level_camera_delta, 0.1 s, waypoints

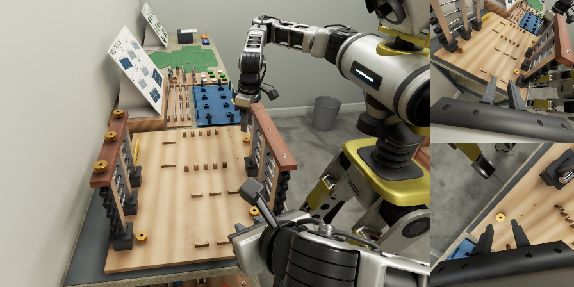R 102 476 796, 0 100 0, -44 1 -90, 38. L 57 393 314, -22 63 75, 93 -10 36, 24. Base. Camera 1419, 0 57 82, 100 1 0

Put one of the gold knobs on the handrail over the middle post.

R502516503500495500500 L500500500501500501500 B500500500
